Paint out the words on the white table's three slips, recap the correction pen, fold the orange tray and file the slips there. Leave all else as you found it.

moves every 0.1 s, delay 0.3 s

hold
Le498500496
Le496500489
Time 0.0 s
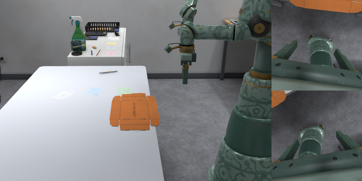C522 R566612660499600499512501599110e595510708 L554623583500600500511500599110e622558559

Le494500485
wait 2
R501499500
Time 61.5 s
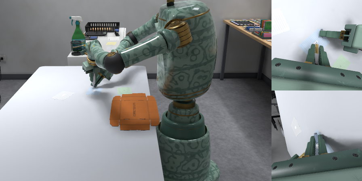C522 R436662664440568459546572552010e493612754 L440650651489592538583487555012e476599565

L500502495
L500500494
L500498495
R500502500 L500496497
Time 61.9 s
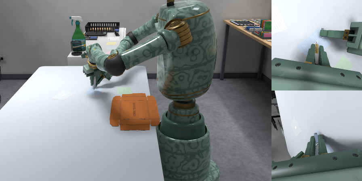C522 R436662664440568459546572552010e493612754 L440653651489592539583487555012e477601564

L501496504
L502499509
L501502506
L500504500
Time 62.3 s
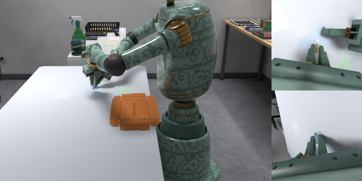C522 R436662664439568459546572552010e493612754 L440652650489592538583487555012e477600564

L500503495
R500501500 L500500494
L500498495
L500496497
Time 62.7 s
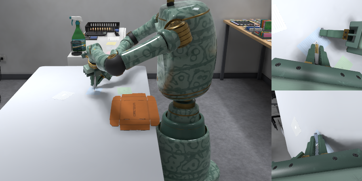C522 R436662664439568459546572552010e493612754 L440653651489592539583487555012e477601564

R501502500 L501496505
L502499512
R500501500 L502502508
L501503501
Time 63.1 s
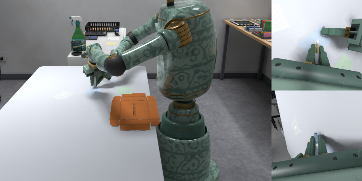C522 R436662664440568459546572552010e493612754 L440652650489592538583487555012e477600563

R500502500 L500502496
L500501495
L500500495
L500500495
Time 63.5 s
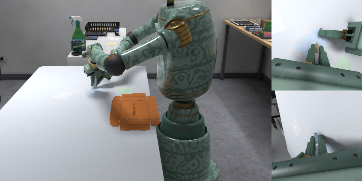C522 R436662664440568459546572552010e493612754 L441653652489592538583487555012e477601565

L500498496
L500496498
L501497505
L502499511
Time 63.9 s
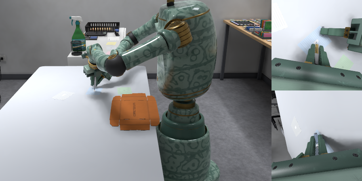C522 R436662664439568459546572552010e493612754 L441653650489592538583487555012e477601563

L501502508
L500503501
L500502496
L500501494
